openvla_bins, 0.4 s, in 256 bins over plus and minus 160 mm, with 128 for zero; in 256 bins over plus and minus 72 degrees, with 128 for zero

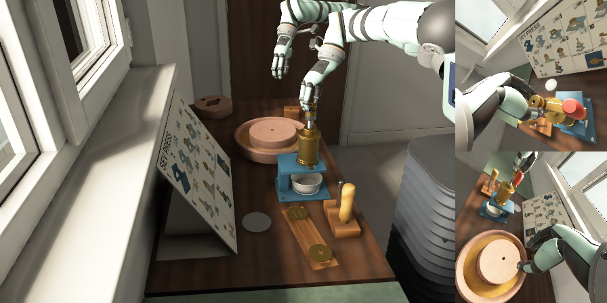R 178 -254 1195, 6 86 51, -54 46 -70, 35, tips 13 16 105, 17 63 106, 3 63 105. L 212 -117 937, 5 85 52, 68 -41 60, 24, tips 12 -20 105, 18 -57 105, 4 -57 105. Base. Camera 661, -5 -85 -52

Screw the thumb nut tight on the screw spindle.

128 128 128 128 128 128 109 128 128 128 128 128 128 128 128 128 128 128 128 128 132 131 0 130 109 122 128 139 125 128 134 126 128 128 128
